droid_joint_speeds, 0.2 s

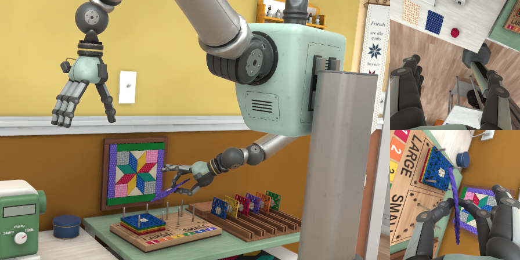R joints 35 52 -90 114 22 -37 55, 515 -110 184, 74 36 -56, 51 24 83, 0, tips 0 -10 145, 23 78 145, 0 9 147, -23 85 143. L joints 11 124 -7 130 -71 29 -141, 341 444 484, 0 0 -100, 0 -100 0, 126, tips 0 76 145, 23 -74 147, 0 -74 147, -23 -74 147. Torso joints 930. Base. Camera -561 1167 635, 61 -78 -14, -77 -63 8

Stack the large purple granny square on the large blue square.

[-0.24, -0.85, -0.07, -0.59, 1.25, -0.05, -0.60, 1.00, 0.000, 0.000, 0.000, 0.000, 0.000, 0.000, 0.000, 0.000, 0.000, 0.000, 0.000, 0.000, 0.01, 0.01, 0.00, 0.00, -0.01, 0.01, 0.00, 0.00, 0.000, 0.000, 0.000, 0.000, 0.000, 0.000, 0.000, 0.000, 0.000, 0.000, 0.000, 0.000, -0.005, 0.000, 0.000, 0.00]
